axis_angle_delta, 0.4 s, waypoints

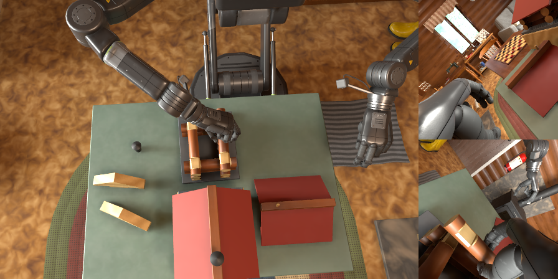R 483 -150 884, 31 11 -94, -2 99 11, 24, tips 15 27 124, 23 66 125, 6 66 125, -10 43 56, -22 42 51. L 575 219 933, 35 0 -94, -90 26 -33, 42, tips 14 -18 124, 24 -75 125, 6 -75 126, -10 -40 66, -21 -39 60. Base. Camera 854 -219 1850, -36 3 -93, 7 100 0

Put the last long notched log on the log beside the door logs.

right position: 0.1 -0.1 -0.1; rotation: -0.92 -0.38 -0.06 0.2; gripper: 0.9; thumb: 0.1 1.8 -0.5; index: 0.0 -0.9 -0.2; middle: -0.1 -1.0 -0.3; ring: 0.0 0.0 0.0; little: 0.0 0.0 0.0
left position: 0.0 0.0 0.0; gripper: 4.2; thumb: 0.0 0.1 0.0; index: 0.0 0.1 0.0; middle: 0.0 0.0 0.0; ring: 0.0 0.0 0.0; little: 0.0 0.0 0.0
base: 0.0 0.0 0.0
